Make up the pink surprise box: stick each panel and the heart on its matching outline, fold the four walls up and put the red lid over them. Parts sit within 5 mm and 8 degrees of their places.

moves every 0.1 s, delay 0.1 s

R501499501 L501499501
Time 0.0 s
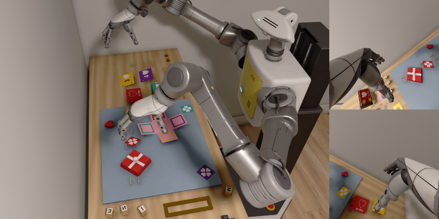C543 R455665520500600500400500491104t509490633i525612635m507613635r489613631e514651594 L486670400500600500600500509104t509510633i525388635m506387635r489387631e567667351

B495500505
B482499517
B469497529
R508495500 B463497534
B469498528
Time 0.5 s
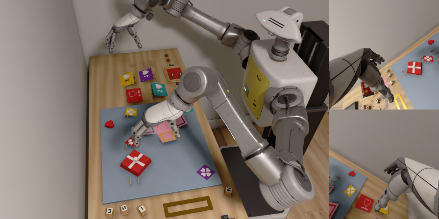C543 R463665512501600500401501485104t509490633i525612635m507613635r489613631e517651590 L500670393501600500599499515104t509510633i525388635m506387635r489387631e581667350

B484499514
hold
hold
hold
hold
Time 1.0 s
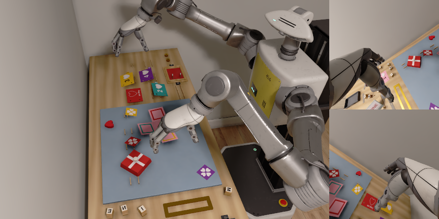C543 R467666507501600500402501482104t509490633i525612635m507613635r489613631e520651585 L509671390501600500598499518104t509510633i525388635m506387635r489387631e596667349

hold
hold
hold
hold
hold
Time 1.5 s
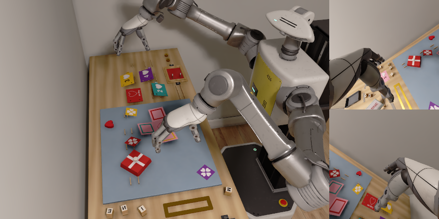C543 R468665507500600500402500482104t509490633i525612635m507613635r489613631e520651585 L510670390500600500598500518104t509510633i525388635m506387635r489387631e596667349

hold
R502496501 L502496501
R501492501e499493498 L501491501e497494501
R500486501e499487499 L500485501e498486500
R501480501e499482499 L501480501e498481500
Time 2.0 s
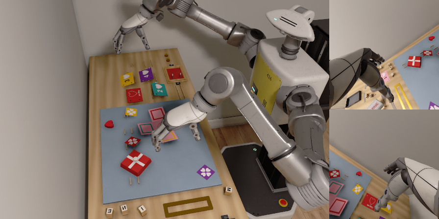C543 R468662506500600500402500482104t509490633i525612635m507613635r489613631e520650585 L510668390500600500598500518104t509510633i525388635m506387635r489387631e596666349

R502475501e499479498 L502475501e496480501
R502472501e499477497 L501472501e495478502
R501474501e499477498 L501474501e496478502
R500478501e499479499 L501477501e498479501
R501479501e499480499 L501478501e498479501
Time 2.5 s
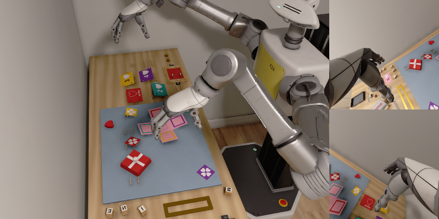C543 R469649507500600500402500482104t509490633i525612635m507613635r489613631e520637585 L511655390500600500598500518104t509510633i525388635m506387635r489387631e595654349

R501479502e499481499 L501478501e498480501
R501477502e499480498 L501478501e497481501
R501479501e499481498 L501479501e497481501
R501480500e499481498 L501479501e497481501
R501481501e499482499 L502480501e498482500
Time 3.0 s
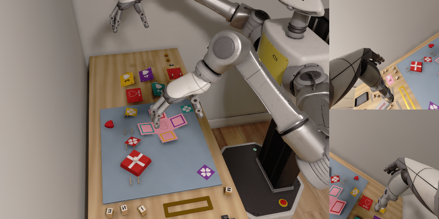C543 R468637507500600500402500482104t509490633i525612635m507613635r489613631e520624585 L510642390500600500598500518104t509510633i525388635m506387635r489387631e596640349

R502479501e499481499 L502479501e497481500
R502478502e499480499 L501478501e497480501
R501478501e499481498 L501478502e497480501
R501480501e499482498 L501480502e497481501
R501481501e499482498 L501480501e497482501
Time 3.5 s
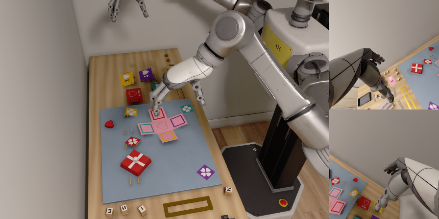C543 R469626507500600500402500482104t509490633i525612635m507613635r489613631e520613585 L511631390500600500598500518104t509510633i525388635m506387635r489387631e596629349

R501482501e499483499 L501481501e498483500
R501485501e498484500 L501485501e499484499
R501491502e498490500 L502491501e500489499
R501496502
hold
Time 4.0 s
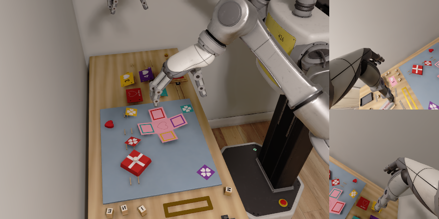C543 R469620507500600500402500482104t509490633i525612635m507613635r489613631e520606586 L511625390500600500598500518104t509510633i525388635m506387635r489387631e597622349

hold
hold
hold
hold
Li498500500m499514500r500505501
Li495500500m498542489r499529498
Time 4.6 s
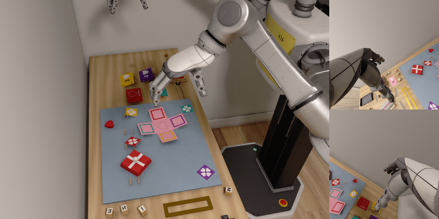C543 R469620507500600500402500482104t509490633i525612635m507613635r489613631e520606586 L511625390500600500598500518104t509510633i525388635m506388635r489387631e597622349

Li493500500m499560463r499563474
Li494500500m501548448r501562447
R502499501 Lm502522458r505534447
Lm501505480r502508469
Lr499501491
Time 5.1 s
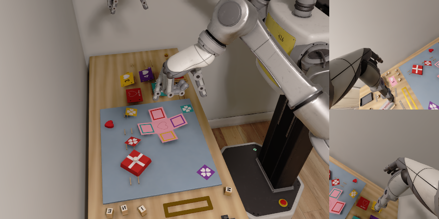C543 R469620507500600500402500482104t509490633i525612635m507613635r489613631e520606586 L511625390500600500598500518073t509510633i517388634m507453582r490456576e597622349

Lr500500495
hold
R501499501
Rt501507502i500505498m500501500 Lr500500499
Rt505531505i501513495m500513498r499505499
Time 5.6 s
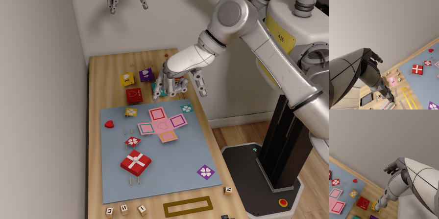C543 R469620507500600500402500482104t509490633i525612635m507613635r489613631e520606586 L511625390500600500598500518073t509510633i517388634m506453581r489456572e597622349

Rt511569499i502528484m499530493r497519493
Rt518595476i503533477m498541483r495527488
Rt517584463i503528476m498534482r494534479
Rm499522483r496521485
Ri501506493m500511490
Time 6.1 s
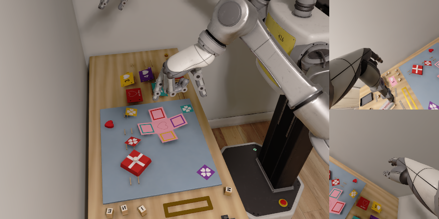C543 R469620507500600500402500482046t528593612i528651609m505658618r483648615e520606586 L511625390500600500598500518073t509510633i517388634m506453581r489456571e597622349

Rt501505494i501499501m500501498r499502497
Rt500498501i502491509m500462522r500484511
Rt498490502i502477520m500403514r504430519
Rt497485501i502472520m501387467r507393485
Rt498484500m501423435r507412441
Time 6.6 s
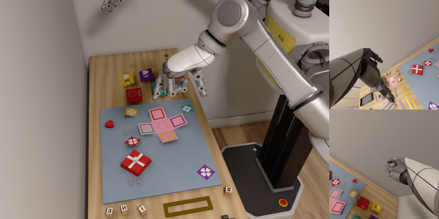C543 R469620507500600500402500482000t529597603i531633624m505569625r486581628e520606586 L511625390500600500598500518073t509510633i517388634m506453581r489456571e597622349

Rt498488501
Rt499494501i500493503r501495468
Rt500498500r500500493
Rt500500499r500501496
Rt500501500i500499501m501500498r500501496
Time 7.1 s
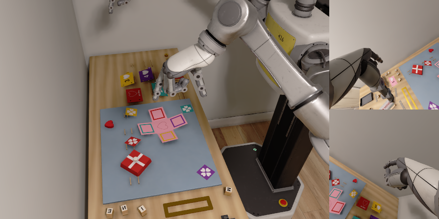C543 R469620507500600500402500482000t527585602i531619630m505543571r489540566e520606586 L511625390500600500598500518073t509510633i517388634m506453581r489456571e597622349

Rt500500499
R502500499498500500500
R502502493495500499500t500499500m500500498
R503505487491500498500e498505500
R505507481486500496500e499506503
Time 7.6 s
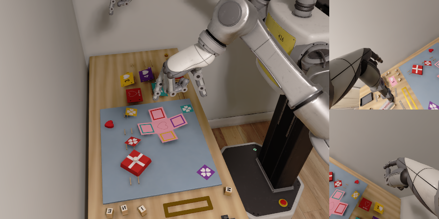C543 R469621503502600493402501482000t527585602i531619631m506544571r489541563e520607586 L511625390500600500598500518073t509510633i517388634m506453581r489456571e597622349

R508508476481501494500e498509503
R511508470477502492500e497514504
R514506465473503489500e496516503
R517503462468505484500e497518506
R520499460464506479500e497521507 L501499501
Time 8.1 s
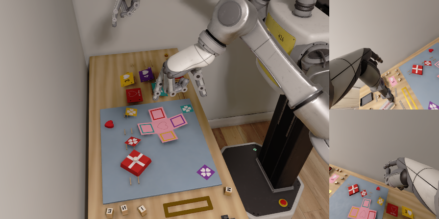C543 R476624484518585451402511484000t527585602i531619631m506544570r489541563e519613588 L511625390500600500598500518073t509510633i517388634m506453581r489456571e597622349

R522493462461508474500e497524507
R522486466458510467500e497527507
R520480471457512460500e498529509
R515475479455513453500e499530509
R507473489455513447500e500534510
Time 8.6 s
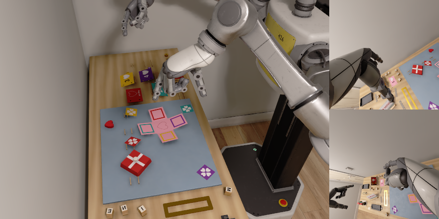C543 R486613464534509406422558477000t527585602i531619631m506544570r489541563e518625593 L511625390500600500598500518073t509510633i517388634m506453581r489456571e597622349

R496475500455513440500e501537511
R486482511455513434500
R476493520456513430500
R469507528457511429500
R465524533457511428500
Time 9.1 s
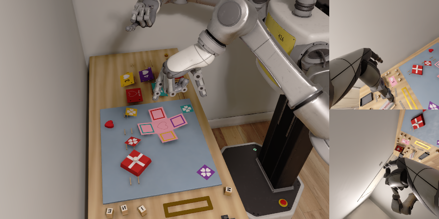C543 R476603469475435429493575434000t527585602i531619631m506544570r489541563e520639598 L511625390500600500598500518073t509510633i517388634m506453581r489456571e597622349

R466541536458511428500
R471555537459512429500e511541509
R478567537460513432500e512538508
R487577535462516435500e513536508
R497583533464518439500e514535506
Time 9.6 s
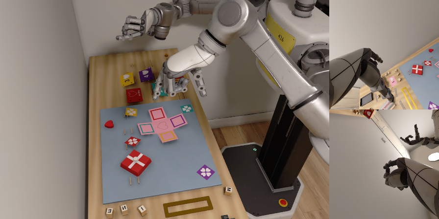C543 R457633490403490480521487403000t527585602i531619631m506544570r489541563e525659604 L511625390500600500598500518073t509510633i517388634m506453581r489456571e596622349

R507583531467520443500e515531507
R516581530471521448500e516528507
R524576527475522452500e515524507
R529569525480523458500e513521505
R532561523484523463500e512518504
